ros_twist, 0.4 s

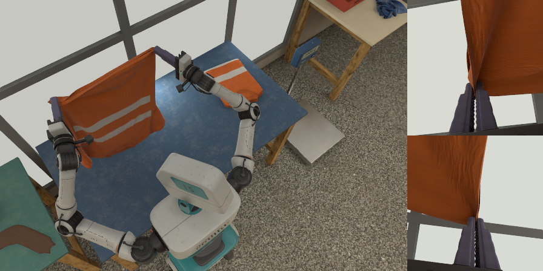R 626 -242 709, 97 24 4, -4 -1 100, 3. L 637 208 710, 96 -28 3, 3 -1 -100, 4. Base. Camera -229 217 1684, 37 -32 -87, -62 -79 3

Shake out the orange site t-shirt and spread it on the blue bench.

right_twist: {linear: {x: 0.000, y: 0.000, z: 0.000}, angular: {x: 0.00, y: 0.00, z: 0.00}}
right_gripper: {position: 0.001}
left_twist: {linear: {x: 0.000, y: 0.000, z: 0.000}, angular: {x: 0.00, y: 0.00, z: 0.00}}
left_gripper: {position: 0.004}
cmd_vel: {linear: {x: 0.000, y: 0.000}, angular: {z: 0.000}}
